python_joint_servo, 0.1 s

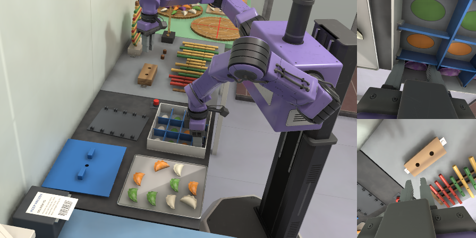R joints 153 82 31 107 61 112 -146, 440 -441 162, 0 0 -100, -77 -64 0, 18. L joints 126 8 45 120 -44 -53 73, 333 42 25, -12 4 -99, -36 -93 0, 49. Torso joints 682. Base. Camera 726 1117 926, -23 -79 -57, -97 22 9
right.servo_j([2.676, 1.434, 0.544, 1.865, 1.067, 1.962, -2.542])
right.gripper.move(0.018)
left.servo_j([2.206, 0.132, 0.777, 2.086, -0.776, -0.924, 1.275])
left.gripper.move(0.049)
torso.move(0.682)
base.move(0.000, 0.000, 0.000)

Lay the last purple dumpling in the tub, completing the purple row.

left.servo_j([2.219, 0.138, 0.786, 2.089, -0.757, -0.939, 1.271])
left.gripper.move(0.050)
